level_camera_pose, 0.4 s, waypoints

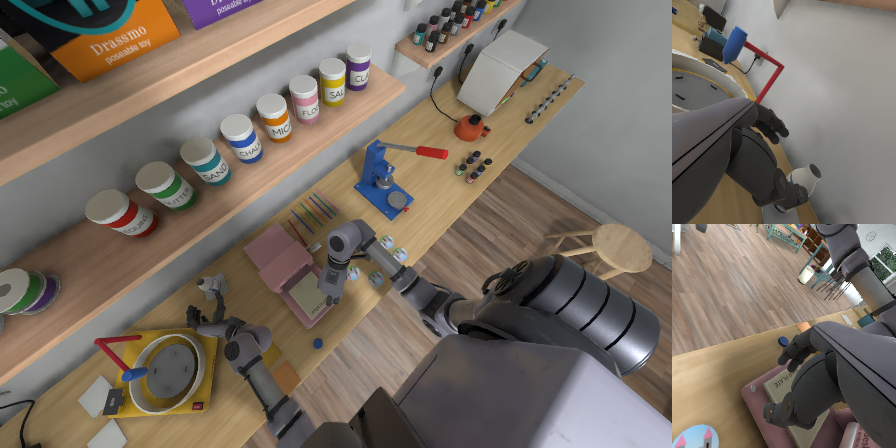R 3 774 94, 0 100 0, -30 0 -95, 53, tips 15 13 124, 24 81 125, 5 80 126, -11 40 66, -27 38 59. L -419 770 48, -51 30 81, 85 0 53, 68, tips 15 -5 125, 24 -88 125, 5 -88 125, -14 -88 122, -37 -88 109. Base. Camera 1691, 0 92 39, 100 0 0
R501694273500600500470500405053t500500500i500500500m500500500r500500500l500500500 L395692262449530581585500553068t500500500i500500500m500500500r500500500l500500500 B500500500

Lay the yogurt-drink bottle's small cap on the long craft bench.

Rt500499500i500501500 L398687257449529581585501553067
